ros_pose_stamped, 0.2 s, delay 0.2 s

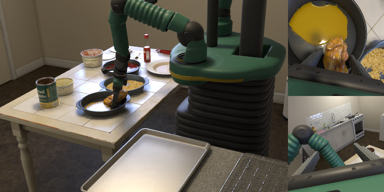R 407 51 510, 43 87 -25, 88 -46 -8, 110. L 512 101 32, 30 -6 -95, 45 -87 20, 82. Camera -459 1611 876, 42 -80 -42, -89 -45 -5
right_pose: {position: {x: 0.4075, y: 0.0514, z: 0.5098}, orientation: {x: -0.688, y: -0.389, z: -0.508, w: 0.343}}
right_gripper: {position: 0.1100}
left_pose: {position: {x: 0.5124, y: 0.1015, z: 0.0316}, orientation: {x: 0.957, y: 0.246, z: 0.141, w: 0.067}}
left_gripper: {position: 0.0825}

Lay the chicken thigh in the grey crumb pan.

right_pose: {position: {x: 0.4077, y: 0.0515, z: 0.5097}, orientation: {x: -0.687, y: -0.389, z: -0.508, w: 0.343}}
left_pose: {position: {x: 0.5127, y: 0.1016, z: 0.0316}, orientation: {x: 0.957, y: 0.246, z: 0.141, w: 0.067}}
left_gripper: {position: 0.0460}
